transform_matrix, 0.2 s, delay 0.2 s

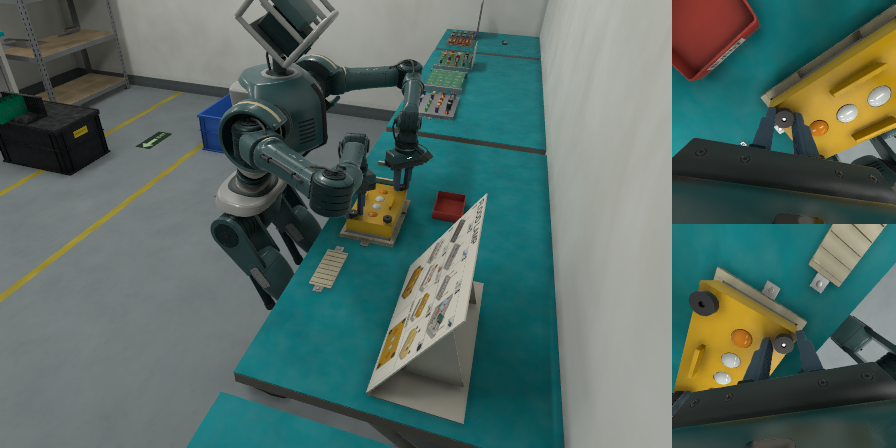R 280 -97 75, 1 -1 -100, -71 -70 0, 34. L 379 95 77, -1 -2 -100, -73 -68 2, 24. Base. Camera 583 -1194 826, -25 78 -57, 95 32 2
right matrix: 0.700 -0.714 0.009 0.280 -0.714 -0.700 -0.006 -0.097 0.011 -0.002 -1.000 0.075; gripper: 0.034
left matrix: 0.683 -0.731 -0.006 0.379 -0.731 -0.682 -0.016 0.095 0.008 0.015 -1.000 0.077; gripper: 0.024
base: 0.000 0.000 0.000

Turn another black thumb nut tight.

right matrix: 0.995 0.100 0.014 0.280 0.101 -0.995 -0.002 -0.097 0.014 0.003 -1.000 0.076
left matrix: 0.862 -0.507 0.002 0.380 -0.507 -0.862 -0.015 0.095 0.009 0.012 -1.000 0.076; gripper: 0.034
base: 0.000 0.000 -0.001
